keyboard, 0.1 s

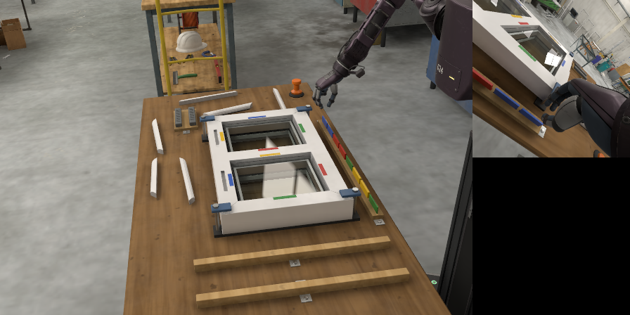R 261 746 1545, -1 100 1, -99 0 -11, 13, tips 13 28 103, 20 54 105, 5 53 104, -9 34 55, -18 33 49. Base. Camera 1675, -3 52 85, 100 5 0

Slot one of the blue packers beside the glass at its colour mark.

> f7 z6 ring 0 0 1
